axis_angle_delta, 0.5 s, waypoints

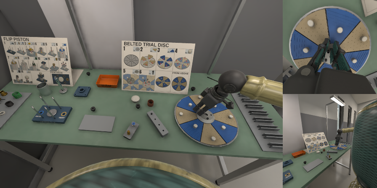R 596 -151 60, 12 18 -98, 83 -55 0, 16. Base. Head 17 47. Camera 127 22 601, 66 20 -73, 29 -96 0

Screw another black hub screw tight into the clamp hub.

position: -1.4 0.1 0.0; rotation: 0.01 0.00 1.00 52.7
head: -0.1 0.0
